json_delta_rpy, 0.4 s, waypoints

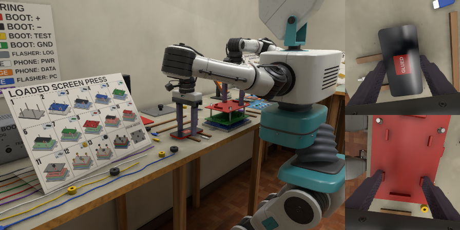R 324 1 102, 0 0 -100, 100 -1 0, 79. L 363 278 21, -1 0 -100, 100 -5 -1, 68. Base. Camera -322 1032 390, 68 -67 -28, -70 -71 -1

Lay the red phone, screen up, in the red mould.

{"right": {"position": {"x": 0.2, "y": -0.4, "z": -8.9}, "rotation": {"roll": 0.2, "pitch": -0.1, "yaw": 0.6}, "grip": 0.51}, "left": {"rotation": {"roll": -0.1, "pitch": -0.5, "yaw": -0.3}, "grip": 0.47}}
